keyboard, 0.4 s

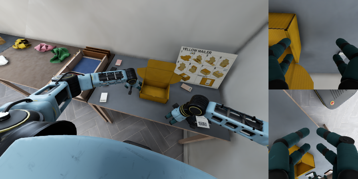R 220 590 178, -20 98 6, -81 -13 -57, 12, tips 19 -14 131, 19 14 131, -19 14 131, -19 -14 131. L -4 630 438, 8 94 32, -97 1 23, 85, tips 19 51 131, 19 -51 131, -19 -51 131, -19 51 131. Base. Camera 1549, 0 84 54, 100 0 0

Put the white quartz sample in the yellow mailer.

R> a1 L> a109 f1 s17 k8 q5 j1
